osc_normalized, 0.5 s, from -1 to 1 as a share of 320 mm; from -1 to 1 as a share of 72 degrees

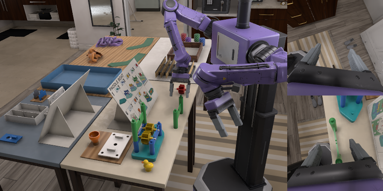R 364 -76 156, 29 41 -87, 82 -57 0, 80. L 408 498 334, -23 52 -82, 91 42 1, 80. Base. Camera 907 1209 963, -22 -84 -50, -95 29 -7

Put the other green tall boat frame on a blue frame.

[0.080, 0.113, -0.158, 0.000, 0.000, 0.000, 0.28, 0.000, 0.000, 0.000, 0.000, 0.000, 0.000, -0.71, 0.000, 0.000, 0.000]
